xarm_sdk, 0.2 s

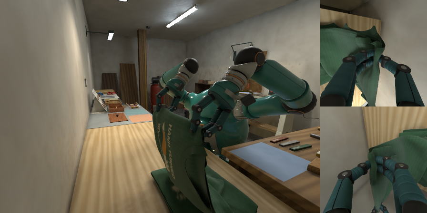R 597 134 324, 65 -5 -76, -72 25 -64, 4, tips 0 -11 145, 12 9 146, -12 10 146. L 661 380 327, 62 -17 -76, 74 -20 65, 3, tips 0 15 146, 12 -5 147, -12 -6 146. Base. Camera 970 621 474, -59 -78 -21, -80 60 0
right.set_servo_cartesian([597.2, 134.1, 324.0, -139.6, 7.3, -103.1])
right.set_gripper_position(27)
right.move_thumb(0.0, -11.5, 145.1)
right.move_index(11.5, 9.2, 145.7)
right.move_middle(-11.5, 10.1, 146.2)
left.set_servo_cartesian([661.2, 379.9, 326.5, 139.8, 0.1, 74.4])
left.set_gripper_position(20)
left.move_thumb(0.0, 15.0, 145.8)
left.move_index(11.5, -4.6, 146.7)
left.move_middle(-11.5, -5.7, 145.7)
base.move(0.0, 0.0, 0.0)

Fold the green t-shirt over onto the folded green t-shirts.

right.set_servo_cartesian([609.9, 130.4, 322.2, -139.5, 7.3, -103.0])
right.set_gripper_position(0)
right.move_thumb(0.0, 12.5, 131.7)
right.move_index(11.5, -9.0, 137.0)
right.move_middle(-11.5, -9.3, 137.2)
left.set_servo_cartesian([674.0, 377.2, 323.8, 139.7, 0.0, 74.5])
left.set_gripper_position(0)
left.move_thumb(0.0, -11.4, 131.4)
left.move_index(11.5, 16.8, 135.4)
left.move_middle(-11.5, 12.0, 136.1)
